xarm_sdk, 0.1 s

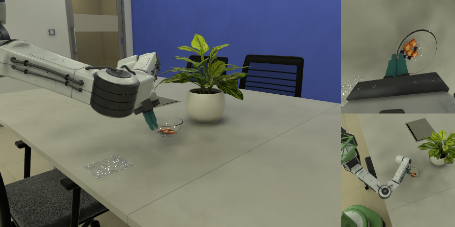R 605 -397 79, 13 -30 -94, 37 -87 33, 5. Camera -374 -488 401, 96 3 -27, 2 -100 -1
arm.set_servo_cartesian([605.4, -397.2, 79.4, 160.7, 0.0, 22.9])
arm.set_gripper_position(49)

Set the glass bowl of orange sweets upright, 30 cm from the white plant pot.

arm.set_servo_cartesian([649.4, -378.5, 72.6, 160.4, 0.0, 23.9])
arm.set_gripper_position(54)
